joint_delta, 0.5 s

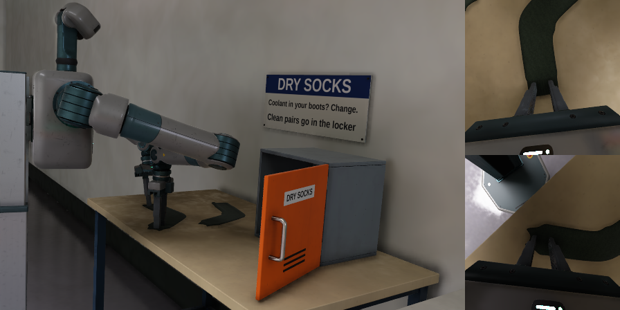R joints 75 10 -104 118 -111 83 -30, 390 39 814, 0 0 -100, 62 78 0, 32. L joints 83 73 -113 122 -103 52 -23, 449 352 817, 8 -25 -96, -96 -29 0, 32. Torso joints 731. Base. Camera -91 -1630 1308, 41 90 -13, 91 -41 6

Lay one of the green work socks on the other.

R499494502487502498497476 L497500499498500498498476 B500500500
